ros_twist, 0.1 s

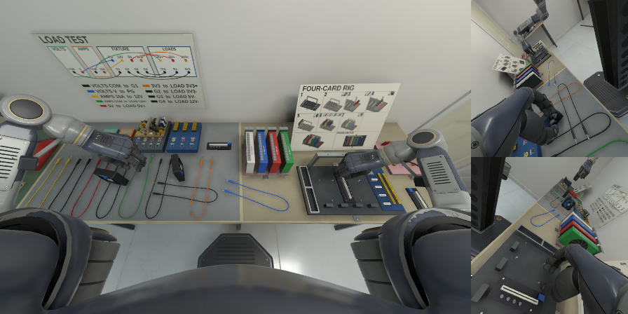R 370 -426 86, 1 0 -100, 9 100 0, 21, tips 16 28 124, 24 64 125, 7 65 125, -10 42 60, -22 40 54. L 347 328 209, 0 -1 -100, 0 100 -1, 23, tips 15 -28 124, 24 -65 125, 6 -66 125, -10 -40 66, -21 -39 60. Base. Head 0 57. Camera 102 -1 647, 54 0 -84, 0 -100 0

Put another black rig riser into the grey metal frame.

right_twist: {linear: {x: 0.031, y: 0.206, z: 0.074}, angular: {x: -0.03, y: 0.01, z: -0.65}}
right_gripper: {position: 0.022}
right_thumb: {thumb_x: 0.000, thumb_y: 0.000, thumb_z: 0.000}
right_index: {index_x: -0.010, index_y: 0.008, index_z: 0.000}
right_middle: {middle_x: 0.000, middle_y: 0.000, middle_z: 0.000}
right_ring: {ring_x: -0.010, ring_y: 0.012, ring_z: 0.007}
right_little: {little_x: 0.002, little_y: -0.005, little_z: 0.010}
left_twist: {linear: {x: 0.000, y: 0.000, z: 0.000}, angular: {x: 0.00, y: 0.00, z: 0.00}}
left_gripper: {position: 0.023}
left_thumb: {thumb_x: 0.000, thumb_y: 0.000, thumb_z: 0.000}
left_index: {index_x: 0.000, index_y: 0.000, index_z: 0.000}
left_middle: {middle_x: 0.000, middle_y: 0.000, middle_z: 0.000}
left_ring: {ring_x: 0.000, ring_y: 0.000, ring_z: 0.000}
left_little: {little_x: 0.000, little_y: 0.000, little_z: 0.000}
cmd_vel: {linear: {x: 0.000, y: 0.000}, angular: {z: 0.00}}
head: {pan: 0.00, tilt: 0.00}
